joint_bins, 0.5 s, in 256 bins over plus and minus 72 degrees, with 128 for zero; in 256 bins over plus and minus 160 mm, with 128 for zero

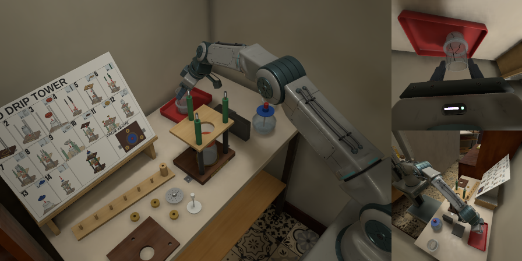R joints 13 66 -3 46 30 45 -51, 851 -123 101, 49 20 -85, -36 93 1, 53. Torso joints 434. Camera 88 473 844, 54 -46 -70, -69 -72 -7

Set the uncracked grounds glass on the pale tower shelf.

128 126 128 129 128 127 128 149 128
